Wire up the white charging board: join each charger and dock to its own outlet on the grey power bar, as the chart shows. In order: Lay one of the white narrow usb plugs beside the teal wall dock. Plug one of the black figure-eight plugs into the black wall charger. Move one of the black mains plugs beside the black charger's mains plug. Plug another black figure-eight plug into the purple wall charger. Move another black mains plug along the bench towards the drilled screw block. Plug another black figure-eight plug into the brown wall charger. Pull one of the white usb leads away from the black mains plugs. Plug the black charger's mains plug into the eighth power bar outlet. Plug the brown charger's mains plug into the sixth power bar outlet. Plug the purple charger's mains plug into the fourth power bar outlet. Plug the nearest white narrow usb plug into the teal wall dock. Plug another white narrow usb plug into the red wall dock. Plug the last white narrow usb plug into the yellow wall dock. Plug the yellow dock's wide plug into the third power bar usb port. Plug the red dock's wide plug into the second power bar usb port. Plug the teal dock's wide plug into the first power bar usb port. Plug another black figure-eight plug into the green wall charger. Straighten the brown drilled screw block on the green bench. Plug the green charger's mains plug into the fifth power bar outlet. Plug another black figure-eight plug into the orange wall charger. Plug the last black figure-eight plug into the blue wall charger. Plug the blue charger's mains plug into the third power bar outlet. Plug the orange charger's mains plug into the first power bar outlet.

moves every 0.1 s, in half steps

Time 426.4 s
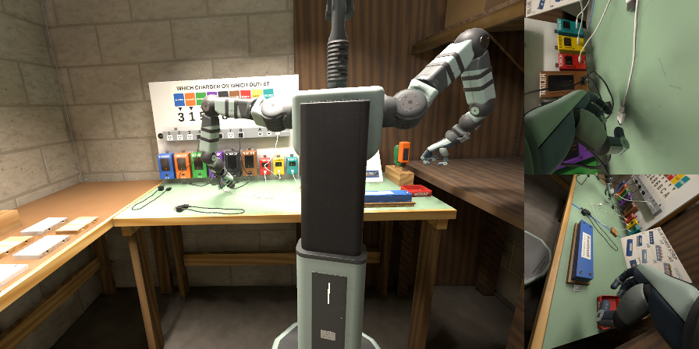C515 R675573513500600500427500568014t514521590i514558591m505537562r491533555e670465478 L448609584460582541429500430017t514481591i514441591m505464562r492466555e450505532

L503520522516498516500
L500512527
L501506529
L504504524
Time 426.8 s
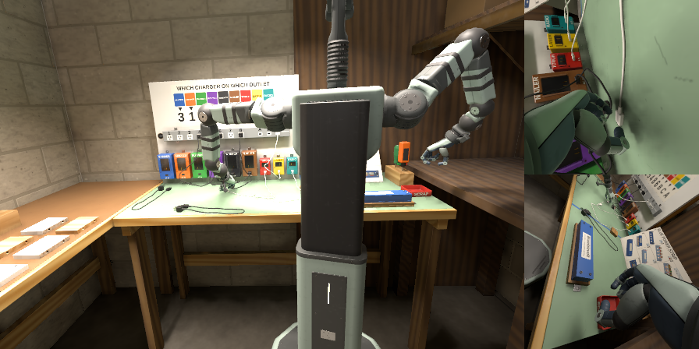C515 R675573513500600500427500568014t514521590i514558591m505537562r491533555e670465478 L448613590454576546429500430017t514481591i514441591m505464562r492466555e447512528

L502510512
L501516502
L499518496
L499512498
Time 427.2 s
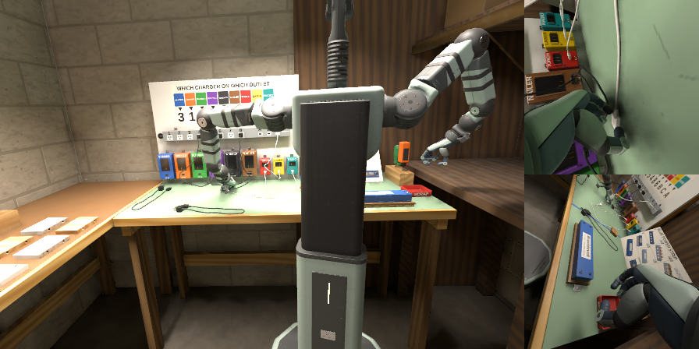C515 R675573513500600500427500568014t514521590i514558591m505537562r491533555e670465478 L448616592454576546429500430017t514481591i514441591m505464562r492466555e446516525

L502506499
hold
Lt501500500
Li500499501
Lt501498501i500501501
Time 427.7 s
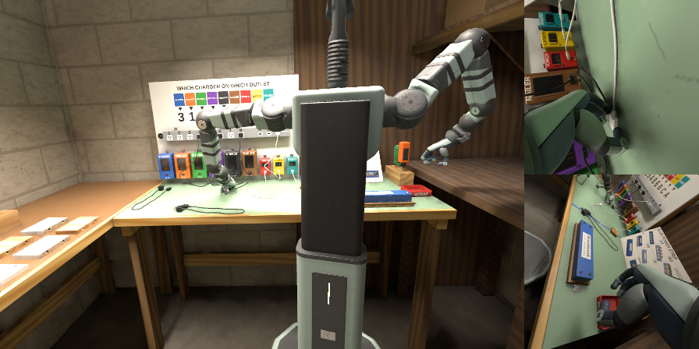C515 R675573513500600500427500568014t514521590i514558591m505537562r491533555e670465478 L449616592454576547429500430016t513481590i514441591m505464562r492466555e445517524

Lt501495501i500504501
L499500496t501495500
L499502496500500500500i501505500
Lt501497500i501505500
